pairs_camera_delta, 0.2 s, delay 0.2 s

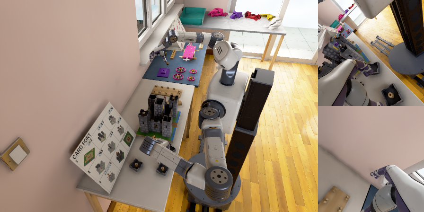R -5 -354 1614, 2 75 66, -97 -14 19, 96, tips 15 -13 123, 24 104 125, 6 106 125, -10 40 66, -21 39 60. L 21 263 1108, 2 75 66, -44 60 -67, 73, tips 15 -3 125, 24 -91 126, 7 -91 125, -10 -40 66, -21 -39 60. Base. Camera 1060, -2 -76 -65

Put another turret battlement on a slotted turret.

R: position x=-1 y=+0 z=+0 rotation rx=+0.0 ry=+0.0 rz=+0.0 thumb thumb_x=+0 thumb_y=+0 thumb_z=+0 index index_x=+0 index_y=+2 index_z=-1 middle middle_x=+0 middle_y=+0 middle_z=+0 ring ring_x=+0 ring_y=+0 ring_z=-1 little little_x=+0 little_y=+0 little_z=+0 | L: position x=+0 y=+55 z=+37 rotation rx=-0.6 ry=+0.2 rz=+0.3 grip=+1 thumb thumb_x=+0 thumb_y=+0 thumb_z=+0 index index_x=+0 index_y=+0 index_z=+0 middle middle_x=+0 middle_y=+0 middle_z=+0 ring ring_x=+0 ring_y=+0 ring_z=+0 little little_x=+0 little_y=+0 little_z=+0 | base forward=+0 left=+0 turn_left=+0.0
